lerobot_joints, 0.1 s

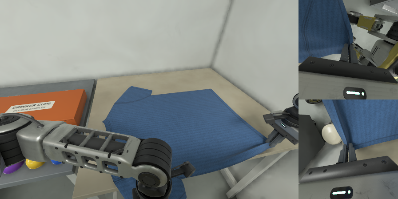R joints -27 74 21 91 76 -84 -94, 317 -553 473, 0 0 -100, 100 -1 0, 5. L joints 73 4 -97 118 81 -87 24, 196 -48 495, -17 0 -99, -99 1 17, 4. Torso joints 402. Base. Head -12 38. Camera 124 -18 922, 77 -16 -61, -21 -98 0
{"right_j1.pos": -26.7, "right_j2.pos": 74.2, "right_j3.pos": 21.4, "right_j4.pos": 91.1, "right_j5.pos": 75.9, "right_j6.pos": -84.2, "right_j7.pos": -94.0, "right_grip.pos": 5, "left_j1.pos": 73.4, "left_j2.pos": 3.7, "left_j3.pos": -96.8, "left_j4.pos": 117.7, "left_j5.pos": 80.6, "left_j6.pos": -86.8, "left_j7.pos": 23.9, "left_grip.pos": 4, "t1.pos": 402.1, "forward.pos": 0.0, "left.pos": 0.0, "turn_left.pos": 0.0, "pan.pos": -12.0, "tilt.pos": 37.9}

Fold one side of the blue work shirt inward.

{"right_j1.pos": -28.6, "right_j2.pos": 72.7, "right_j3.pos": 24.4, "right_j4.pos": 92.1, "right_j5.pos": 74.7, "right_j6.pos": -85.5, "right_j7.pos": -94.3, "right_grip.pos": 6, "left_j1.pos": 73.3, "left_j2.pos": 3.1, "left_j3.pos": -96.7, "left_j4.pos": 118.2, "left_j5.pos": 81.0, "left_j6.pos": -87.1, "left_j7.pos": 24.9, "left_grip.pos": 5, "t1.pos": 402.1, "forward.pos": -0.2, "left.pos": 0.0, "turn_left.pos": 0.0, "pan.pos": -12.0, "tilt.pos": 37.9}
